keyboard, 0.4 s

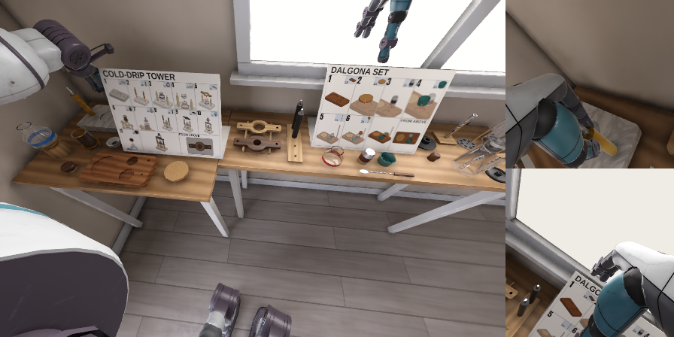R 294 172 489, -1 100 0, 1 0 100, 119, tips 21 -14 152, 30 130 154, 6 130 155. L -595 422 633, 0 100 0, 76 0 -65, 6, tips 21 -39 153, 24 -75 154, 9 -54 85. Base. Camera 555, 0 83 55, 100 0 0

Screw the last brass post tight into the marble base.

L> w1 e21 x6 middle 0 -1 -4
